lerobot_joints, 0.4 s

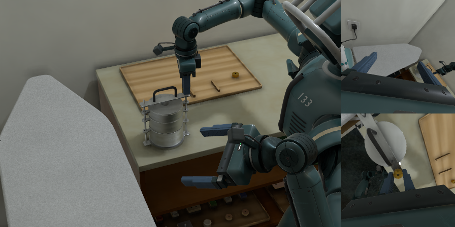R joints 100 66 -97 110 95 -91 -146, 423 -308 187, 0 0 -100, 17 -99 0, 25. L joints 14 71 45 136 -85 82 39, 362 312 450, 84 -37 -40, -27 -92 28, 110. Torso joints 432. Base. Camera 333 1161 1199, 8 -79 -60, -100 -8 -2
{"right_j1.pos": 99.9, "right_j2.pos": 65.5, "right_j3.pos": -96.8, "right_j4.pos": 110.0, "right_j5.pos": 94.7, "right_j6.pos": -90.7, "right_j7.pos": -145.6, "right_grip.pos": 22, "left_j1.pos": 14.3, "left_j2.pos": 71.0, "left_j3.pos": 44.6, "left_j4.pos": 135.7, "left_j5.pos": -85.3, "left_j6.pos": 82.3, "left_j7.pos": 38.7, "left_grip.pos": 100, "t1.pos": 432.0, "forward.pos": 0.0, "left.pos": 0.0, "turn_left.pos": 0.0}

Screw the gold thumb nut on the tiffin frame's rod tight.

{"right_j1.pos": 101.2, "right_j2.pos": 65.5, "right_j3.pos": -98.3, "right_j4.pos": 110.1, "right_j5.pos": 95.0, "right_j6.pos": -90.2, "right_j7.pos": -89.9, "right_grip.pos": 0, "left_j1.pos": 14.5, "left_j2.pos": 71.4, "left_j3.pos": 44.5, "left_j4.pos": 135.5, "left_j5.pos": -85.1, "left_j6.pos": 82.2, "left_j7.pos": 38.8, "left_grip.pos": 100, "t1.pos": 430.5, "forward.pos": 0.0, "left.pos": 0.0, "turn_left.pos": 0.0}
